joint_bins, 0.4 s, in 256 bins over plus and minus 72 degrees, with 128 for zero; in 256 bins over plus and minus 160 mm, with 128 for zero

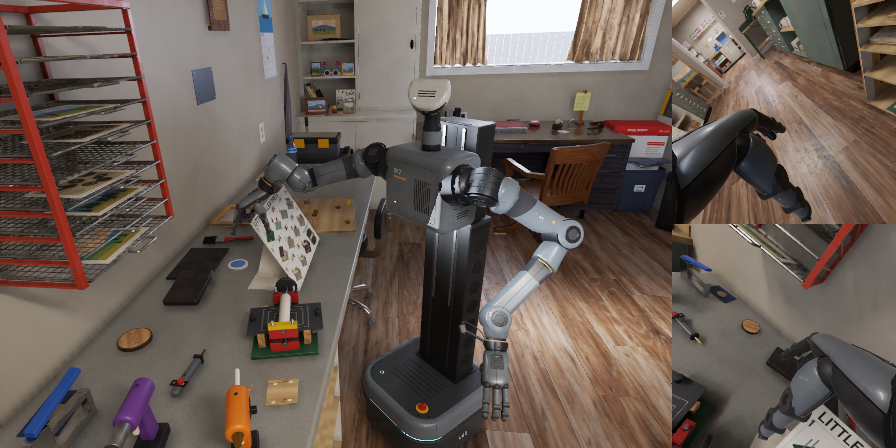R joints 48 55 -36 117 38 -104 83, 607 -221 1026, 6 4 -100, 84 -54 3, 64, tips 17 -8 123, 29 101 125, 6 43 75, -13 41 67. L joints -52 37 -10 116 -21 -43 84, 240 435 634, 0 -1 -100, -71 -70 1, 96, tips 17 13 122, 29 -106 123, 6 -107 125, -18 -107 121. Torso joints 605. Base. Camera 1055 927 1568, -51 -76 -41, -82 57 -4

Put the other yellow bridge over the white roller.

92 155 167 145 146 142 113 169 128 128 128 128 128 128 128 128 128 128 128 128 128 128 128 128 128 128 128 255 128 128 128 128 128 128 128 128 128 128 128 128 128 128 128 128
